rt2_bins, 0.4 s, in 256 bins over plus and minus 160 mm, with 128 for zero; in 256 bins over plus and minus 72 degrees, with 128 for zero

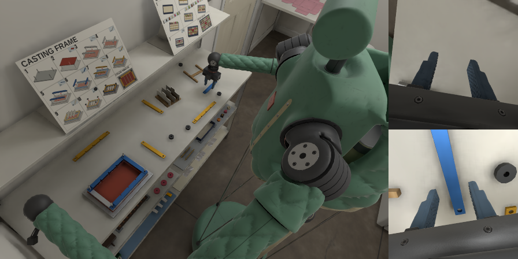R 359 -723 860, 0 0 -100, -91 42 0, 46. L 844 358 936, 0 0 -100, 96 -28 0, 46. Base. Camera 389 625 2027, 1 -63 -78, -98 -15 12

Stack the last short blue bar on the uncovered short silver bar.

0 129 129 123 128 128 128 159 128 128 128 128 128 128 149 128 128 128
